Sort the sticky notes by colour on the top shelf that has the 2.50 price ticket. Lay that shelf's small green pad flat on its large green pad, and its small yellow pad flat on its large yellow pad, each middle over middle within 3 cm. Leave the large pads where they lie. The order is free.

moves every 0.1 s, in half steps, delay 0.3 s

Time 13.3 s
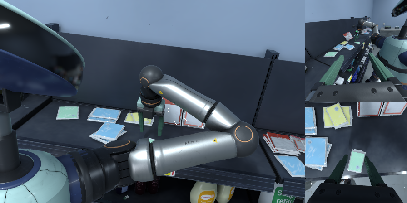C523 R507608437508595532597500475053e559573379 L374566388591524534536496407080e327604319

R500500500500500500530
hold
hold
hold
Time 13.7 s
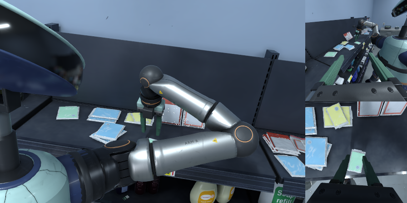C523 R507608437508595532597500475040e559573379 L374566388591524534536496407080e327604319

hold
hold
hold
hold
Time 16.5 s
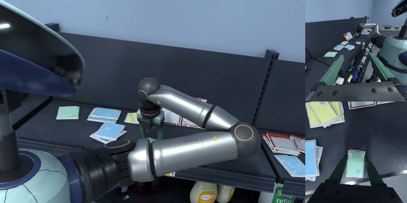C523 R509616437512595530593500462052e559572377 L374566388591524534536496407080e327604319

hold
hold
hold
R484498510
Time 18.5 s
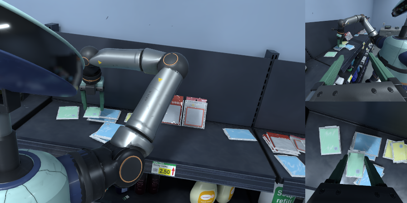C523 R449606469498595532600499508052e517543419 L374566388591524534536496407080e327604319

R416514546e424534543
R436528536502496501500e439526527
R460536522e464516515
R480534511e481512508
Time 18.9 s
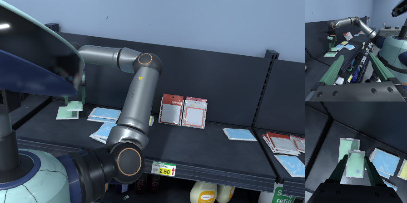C523 R429607480493595530598500522052e500548430 L374566388591524534536496407080e327603319

R493528504
R498520500
hold
R502502500
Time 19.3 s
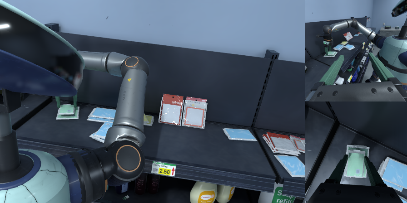C523 R421615484492595531597500523052e490553434 L374566388591524534536496407080e327604319

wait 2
R500500500
R500500502500500498514
hold
R500500500
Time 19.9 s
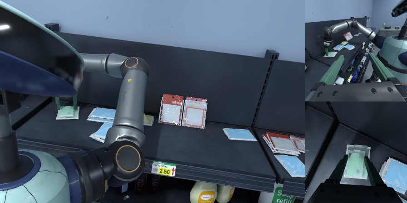C523 R421616484492595532597500523052e490553434 L374566388591524534536496407080e327604319

hold
R500496500
R500480500
R501462498
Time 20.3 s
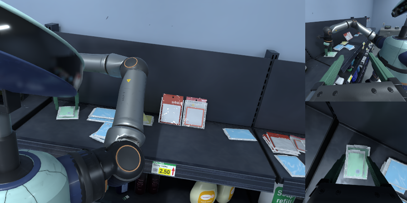C523 R421616484493595531597500523066e490553434 L374566388591524534536496407080e327604319

R510442483e517488492
R519428467500500500514e531488491
R531430449e544484486
R537444440
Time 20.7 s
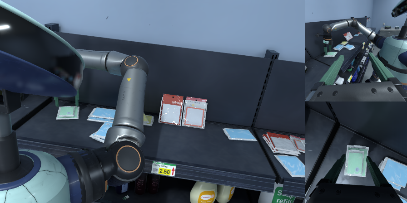C523 R422611483493595532597500523066e490552433 L374566388591524534536496407080e327604319

R533462447500500500500
R522476464
R510490483
hold
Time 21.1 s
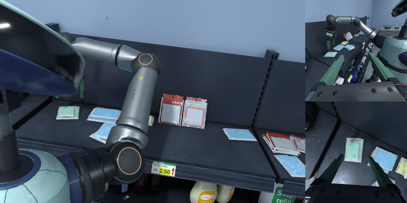C523 R428597472492594532597500523080e498549430 L374566388591524534536496407080e327603319

R502502500
hold
R500500500
hold
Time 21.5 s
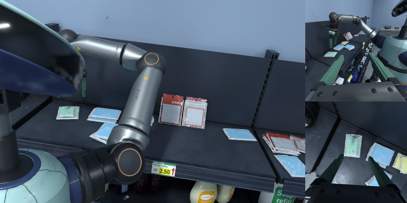C523 R430595469492595532597500523080e502547429 L374566388591524534536496407080e327604319

hold
hold
hold
hold
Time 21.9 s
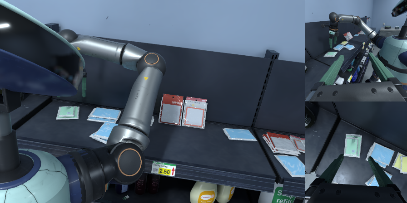C523 R430595469492595532597500523080e502547428 L374566388591524534536496407080e327603319

hold
hold
hold
hold
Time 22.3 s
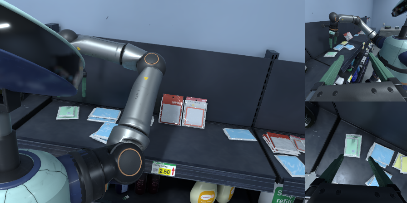C523 R430595469492595532597500523080e502547429 L374566388591524534536496407080e327603319

done
